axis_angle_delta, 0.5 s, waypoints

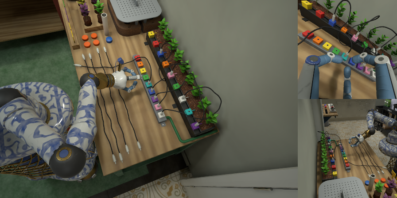R 566 35 131, 87 9 -48, 11 -99 0, 26, tips 0 -21 133, 18 10 133, -18 10 133. Base. Camera 379 -404 929, 23 36 -90, 93 -35 9

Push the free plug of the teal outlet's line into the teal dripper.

position: -5.6 12.1 0.8; rotation: -0.03 0.99 0.13 37.9; gripper: 2.6; thumb: 0.0 0.0 0.0; index: 0.1 0.1 0.1; middle: 0.0 0.0 0.0
base: 0.0 0.0 0.0
